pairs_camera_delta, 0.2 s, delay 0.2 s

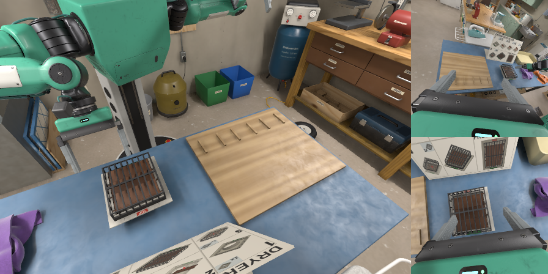R -259 55 503, 20 92 33, -89 31 -33, 110. L 160 -449 674, 5 97 -25, -96 -3 -29, 110. Camera 1430, 1 -71 -71

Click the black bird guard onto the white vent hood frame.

R: position x=-59 y=+8 z=-26 rotation rx=-0.1 ry=+0.0 rz=+0.1 | L: position x=-1 y=+0 z=-1 rotation rx=+0.0 ry=+0.0 rz=-0.1
